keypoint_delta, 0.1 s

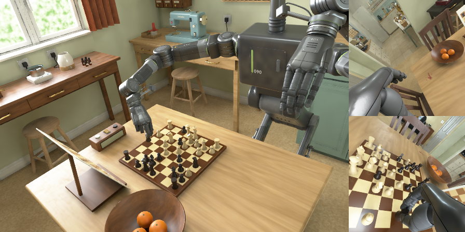R -198 670 948, 0 100 0, 43 0 -90, 6, tips 15 35 124, 23 55 125, 7 57 125, -10 40 58, -22 41 52. L 254 316 543, 0 100 0, 67 0 75, 96, tips 15 12 123, 21 -106 124, 4 -106 125, -13 -107 122, -28 -104 102. Base. Camera 1496, -6 53 85, 99 12 0

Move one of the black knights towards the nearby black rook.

R473507480504500495495500504t501511497i499494498m500495498r500501499l500500500 L500500500 B500500500
